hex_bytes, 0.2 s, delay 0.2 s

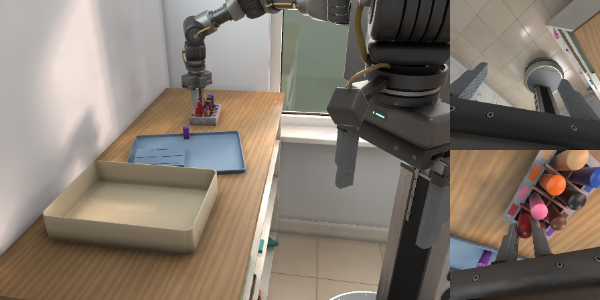R -120 576 1516, 0 100 0, 78 0 62, 21. L 161 259 370, 0 100 0, -43 0 90, 110. Base. Camera 1519, -1 46 89, 100 3 0

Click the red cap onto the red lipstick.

8027FD842800800800FFF800800800800800800000800800800
